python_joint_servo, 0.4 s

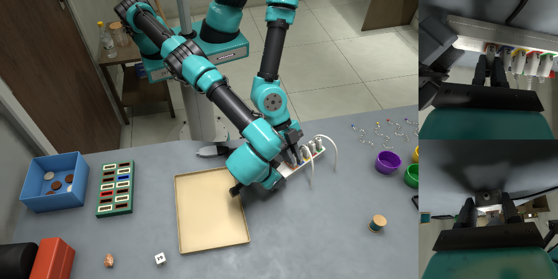R joints -12 86 19 15 81 -95, 819 21 33, -16 55 -82, -96 -27 0, 49. L joints -11 58 95 -101 33 112, 799 89 68, 57 18 -80, -27 96 2, 13. Camera 1240 -261 799, -63 15 -76, 32 94 -8
right.servo_j([-0.208, 1.498, 0.338, 0.270, 1.419, -1.663])
right.gripper.move(0.049)
left.servo_j([-0.188, 1.008, 1.653, -1.761, 0.582, 1.962])
left.gripper.move(0.013)

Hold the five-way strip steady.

right.servo_j([-0.208, 1.496, 0.342, 0.270, 1.418, -1.663])
right.gripper.move(0.039)
left.servo_j([-0.184, 1.016, 1.650, -1.759, 0.579, 1.959])
left.gripper.move(0.000)
